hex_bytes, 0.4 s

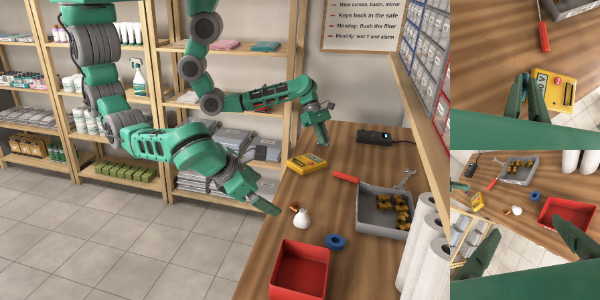R 82 436 654, 62 69 37, 31 22 -93, 104. L 382 567 1186, 30 81 -51, -86 0 -51, 12. Base. Camera 1545, -1 44 90, 100 2 0

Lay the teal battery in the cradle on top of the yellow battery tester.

800800800800800800000800800800800800800FF977F609800
